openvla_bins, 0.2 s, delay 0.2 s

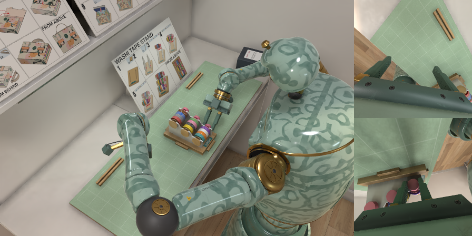R 133 32 1325, -38 92 9, 85 39 -36, 28. L -123 167 1036, 0 69 73, -4 -72 69, 110. Base. Camera 1048, 0 -68 -73

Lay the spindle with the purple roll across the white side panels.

128 128 128 128 128 128 98 128 128 128 128 128 128 255 128 128 128
